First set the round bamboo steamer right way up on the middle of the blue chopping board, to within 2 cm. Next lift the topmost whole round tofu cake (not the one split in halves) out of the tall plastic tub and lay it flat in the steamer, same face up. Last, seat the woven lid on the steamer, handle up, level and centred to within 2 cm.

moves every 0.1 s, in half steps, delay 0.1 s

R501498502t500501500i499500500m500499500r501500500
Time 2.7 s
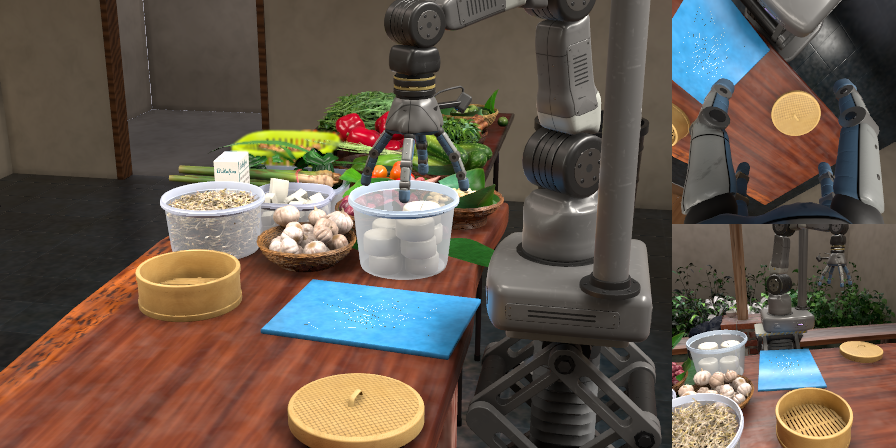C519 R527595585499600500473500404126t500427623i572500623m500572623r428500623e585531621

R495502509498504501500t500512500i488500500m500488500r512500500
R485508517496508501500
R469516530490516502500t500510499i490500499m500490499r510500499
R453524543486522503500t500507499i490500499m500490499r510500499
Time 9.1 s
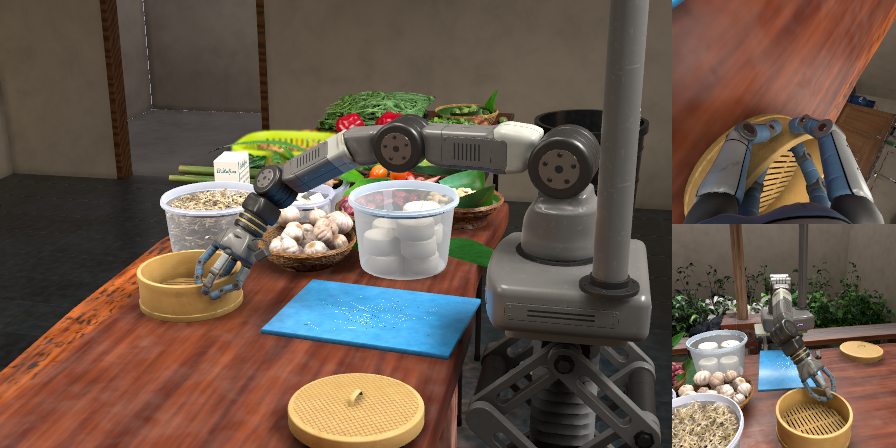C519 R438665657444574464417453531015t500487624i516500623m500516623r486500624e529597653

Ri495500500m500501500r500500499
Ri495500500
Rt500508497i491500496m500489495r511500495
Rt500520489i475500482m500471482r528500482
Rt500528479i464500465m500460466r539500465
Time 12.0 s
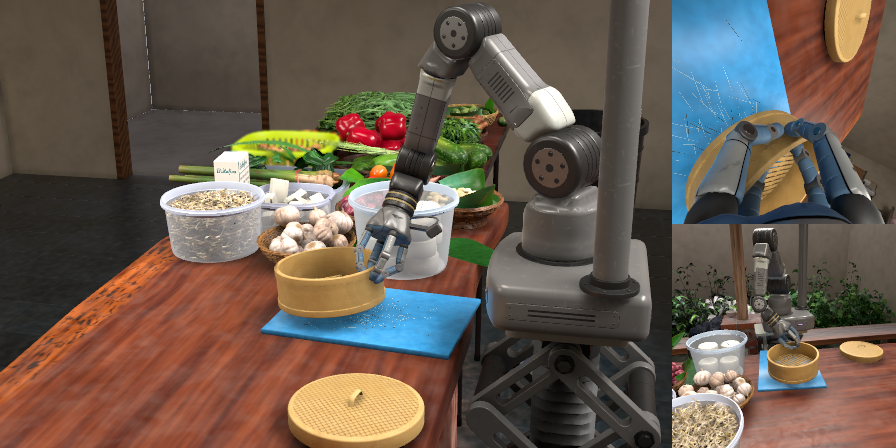C519 R516655643462574445412453497009t500490621i510500622m500513623r489500622e556550657

R585500487500486500500i464501464m501460460r539501461
R563500492500488500500
R541500494
R523498497501496502500
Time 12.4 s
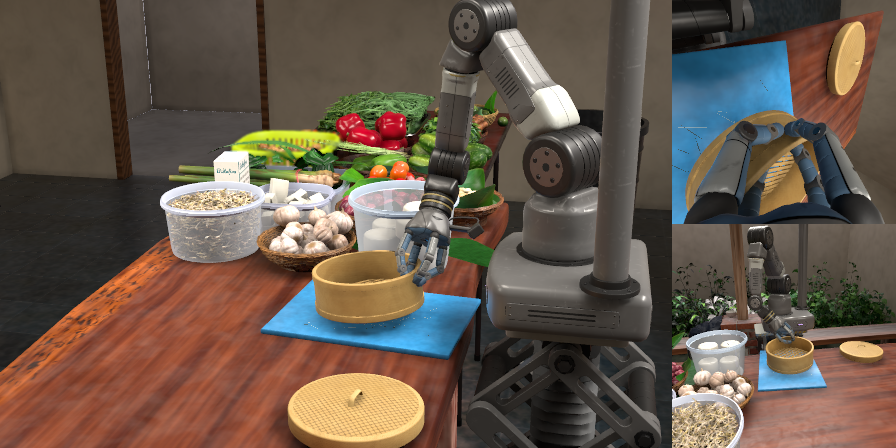C519 R532656640467574441412453489009t500490621i510500622m500513623r489500622e562548660

R510498498
hold
R503498501
hold
R501498502t501526478i464501464m501460460r539501461
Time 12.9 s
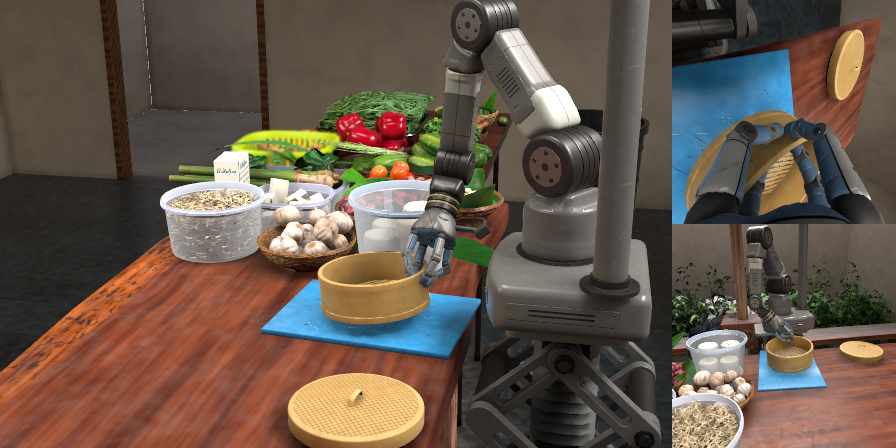C519 R534656639468574441413453488009t500490621i510500622m500513623r489500622e563548660

R501508504t501526478i464501464m501460460r539501461
R502518506t501526478i464501464m501460459r539501461
R502520506i464501464m501460459r539501461
R502518506t501526479i464501465m501460460r539501462
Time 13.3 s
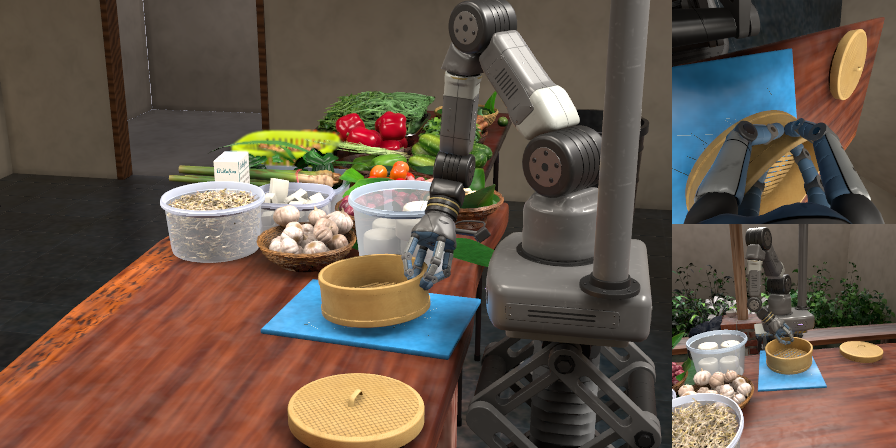C519 R534658640468574441413453488009t500490621i510500622m500513623r489500622e562550662

R501514504503500501500i464501465m502460459r539501461
R501510502t501526479i464501465m502460460r539501461
R502506499t501526479i464501465m502460460r539501461
Rt501526479i464501465m502460459r539501461
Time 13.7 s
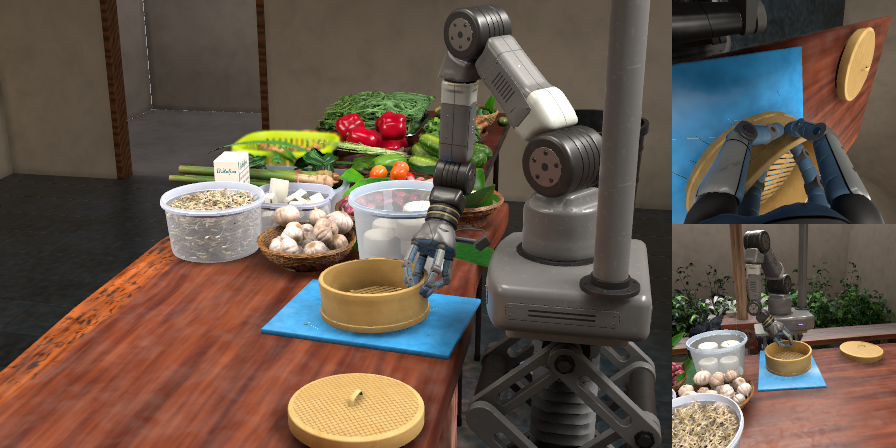C519 R534662641467575442413452487009t500490621i510500622m500512622r489500622e561552664

Rt501526479i464501465m502460460r539501461
Ri464501465m502460459r539501460
R502498499497500499500t501521485i470501476m502466472r533501473
Rt500508496i488501494m501486493r513501493
R502498499499500498500t500499500i501500500m500501500r499500500
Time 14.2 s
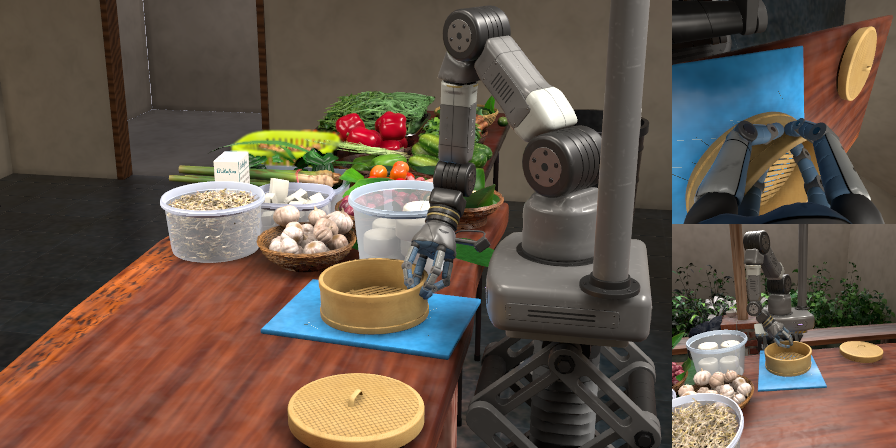C519 R534662641467574442413452487009t500490621i510500622m500512622r489500622e561553665

Rt500497500i503500500m500503500r497500500
Rt500496500i505500500m500505500r495500500
Rt500491500i510500500m500508500r492500500
Rt500490500i511500500m500508500r492500500
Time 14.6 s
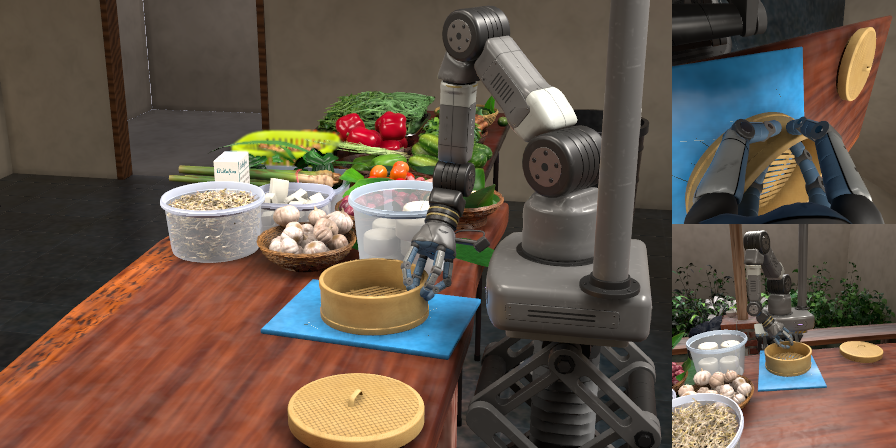C519 R534662641468575442413453487016t500486622i513500623m500516623r485500623e560553665

Rt500494501i507500500m500505500r495500500
Ri503500500m500501500r498500500
hold
Ri499500500
hold
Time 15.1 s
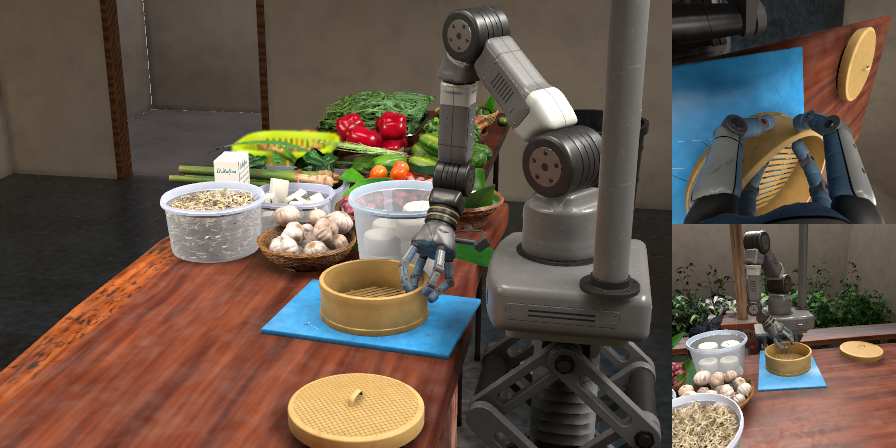C519 R534662641468574441413453487030t500478623i522500623m500522623r478500623e560553665

hold
R502484499t500490500i510500500m500510500r490500500
R503464501
R501444502
R500430506t500496500i505500500m500505500r495500500
R503428529504498494500t500487500i515500500m500515500r485500500
